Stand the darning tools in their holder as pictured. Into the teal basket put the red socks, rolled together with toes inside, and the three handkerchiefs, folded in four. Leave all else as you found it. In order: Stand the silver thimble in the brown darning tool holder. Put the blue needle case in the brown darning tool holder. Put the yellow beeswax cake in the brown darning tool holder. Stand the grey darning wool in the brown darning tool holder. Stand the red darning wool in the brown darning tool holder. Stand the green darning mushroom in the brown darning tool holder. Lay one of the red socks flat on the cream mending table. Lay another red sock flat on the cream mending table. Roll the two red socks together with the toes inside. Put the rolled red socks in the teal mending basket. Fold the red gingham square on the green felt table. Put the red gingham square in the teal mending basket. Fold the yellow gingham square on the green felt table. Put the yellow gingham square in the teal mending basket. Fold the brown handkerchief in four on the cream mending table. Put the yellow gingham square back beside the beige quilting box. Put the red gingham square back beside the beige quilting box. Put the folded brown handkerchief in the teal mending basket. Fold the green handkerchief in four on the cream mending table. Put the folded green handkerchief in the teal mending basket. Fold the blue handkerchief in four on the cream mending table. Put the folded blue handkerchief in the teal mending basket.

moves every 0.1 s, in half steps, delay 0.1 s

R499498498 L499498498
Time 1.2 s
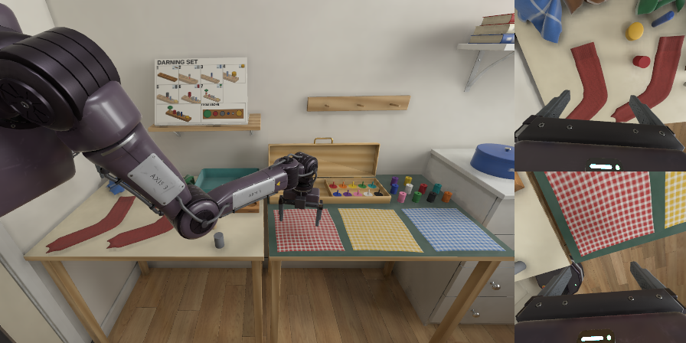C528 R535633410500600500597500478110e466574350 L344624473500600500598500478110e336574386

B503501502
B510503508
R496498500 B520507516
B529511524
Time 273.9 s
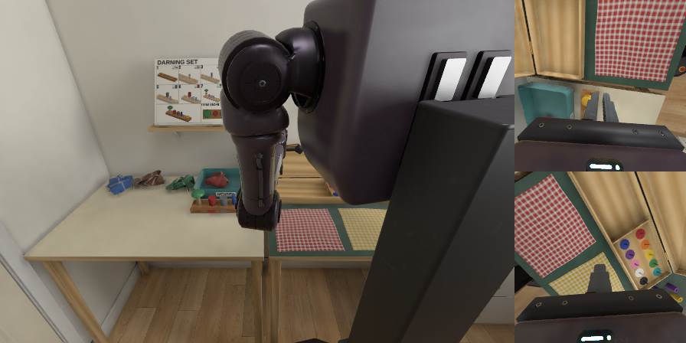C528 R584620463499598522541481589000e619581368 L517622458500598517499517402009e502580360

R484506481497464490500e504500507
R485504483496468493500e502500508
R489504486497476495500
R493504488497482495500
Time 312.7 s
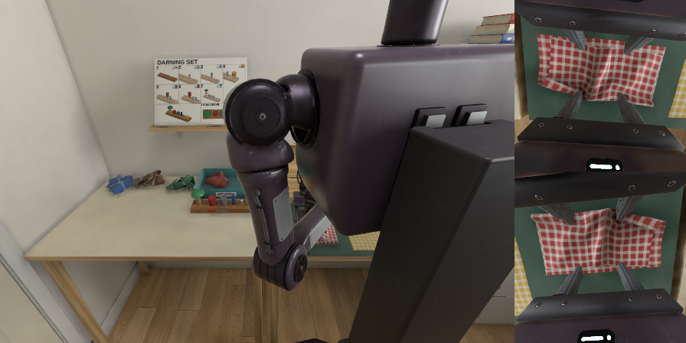C528 R548660444499599490400499503066e611558432 L548660421500598518600501497066e513595336

R511446507501526509500 L489446493501522509500e430504555
R514448508501532509500 L486450492501528509500e416498559
R516456507501532509500 L482458490501530509500e415492553
R516466504502528508500 L481466488501528509500e433490540
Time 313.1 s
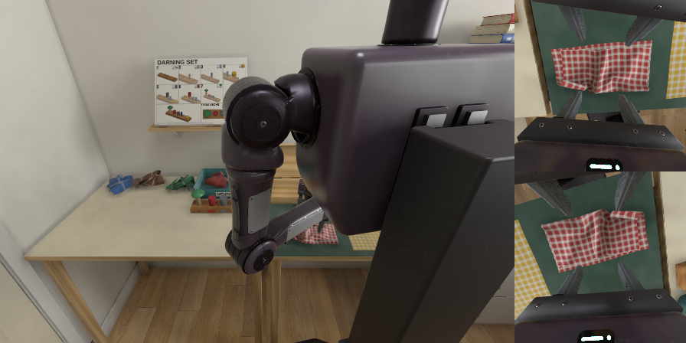C528 R551649446490599492403492523066e623554433 L546649420497598519598507479066e497596347

R510480501502518503500 L488480491501516506500
hold
hold
R502500499500500500467 L499498498500502500480
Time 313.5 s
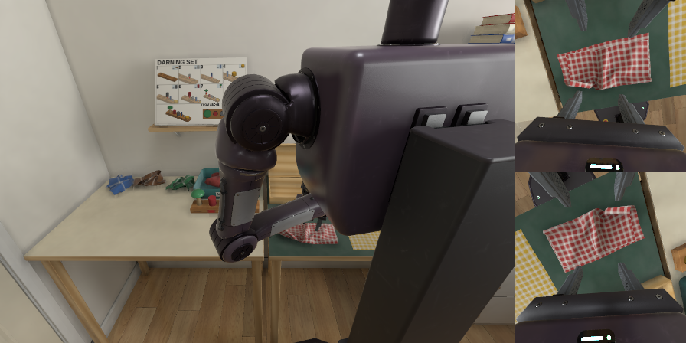C528 R553646447487599494406489533066e630553432 L544646419495598520595511470066e487595353

R505500497500504500500 L496498498498508501500
R510498497499510498500 L495498499498514504500
R513498495499514498500 L492498498497518506500
R515498494499514498500 L492498498497522506500
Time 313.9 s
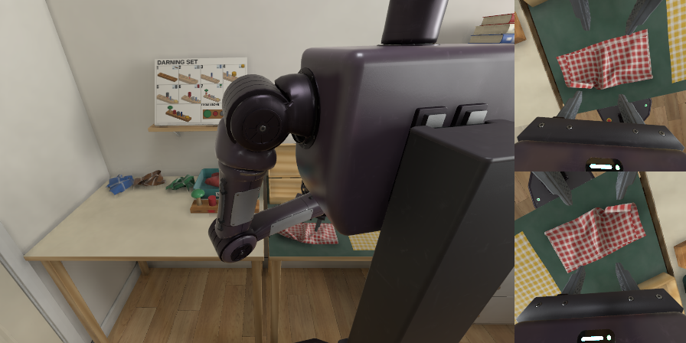C528 R555645447487599494408490538049e631553432 L543645419495598519592512463066e486594353

R518498492499516498500 L490498499495524508500
R518498492501518497500 L490498499495524508500
R519498489501520497500 L490498499495526508500
R519498489501520497500 L487498498495528508500
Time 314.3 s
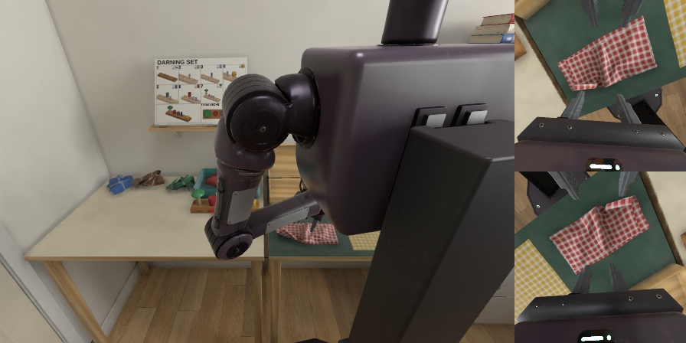C528 R558645445488599496413492549033e634554430 L541645419492598517583515446051e484594354

R521498488499520498500 L486496499495530508500
R520500486499522498500 L488498500493530509500
R519500482500524496500 L488498500494532510500
R519500482500524496500 L487498501494534510500
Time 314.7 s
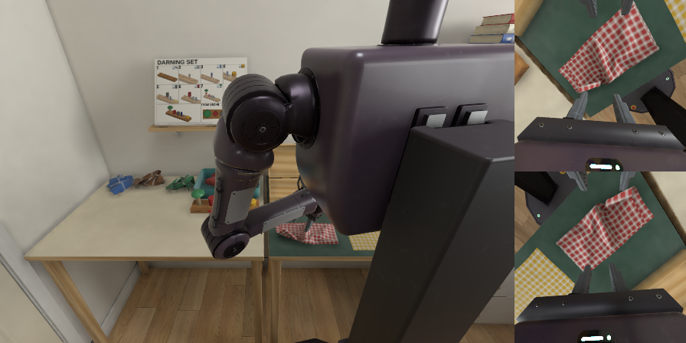C528 R563645443489599497423493563033e639554428 L538645419489598514567517428046e482593354

R518500480499524498500 L487498501494534510500
R519502477499524498500 L485500502494534510500
R516502476500526496500 L486500504494534510500
R514502476500526496500 L489500504494536510500
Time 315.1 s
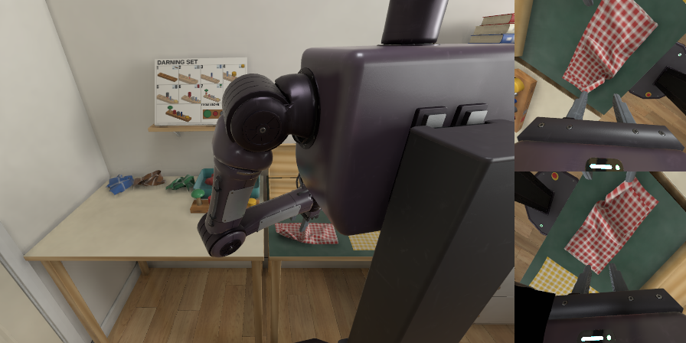C528 R567646438491600498436495577033e643555426 L535645420485598513544518412046e480593355

R513504474500526496500 L487502505494536510500
R513504474500526496500 L487502505493536511500
R510504473499526498500 L488504507493536511500
R509506472499524498500 L490504506494536510500
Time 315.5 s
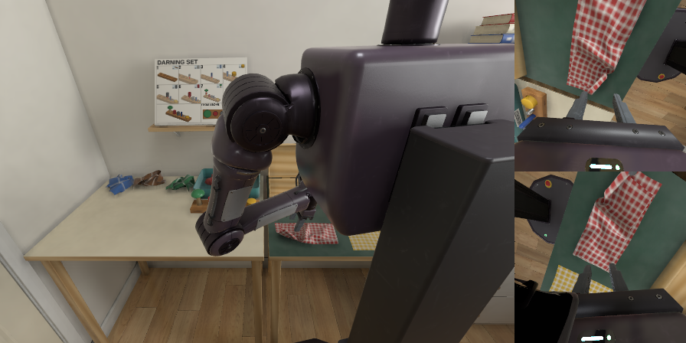C528 R570647433494600500452497588033e645557424 L533646422480597513517516403046e479592356

R507508473500524496500 L491506505494534510500
R504508472500524496500 L492506507494534510500
R503508473498524497500 L492506507493534509500
R502510476501524497500 L492506507493534509500
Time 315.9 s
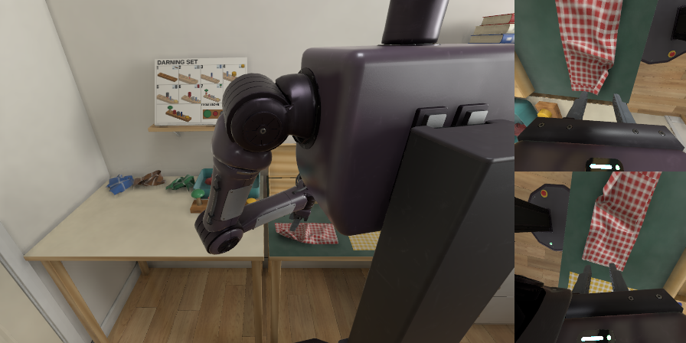C528 R572649428496600500470499595033e646559422 L531647424476596514489512401046e478592356

R502510476501524497500 L494508506494532510500
R500510477499522498500 L496508505494532510500
R499512479498522497500 L496508505496530509500
R500514481500520496500 L495508503495528508500
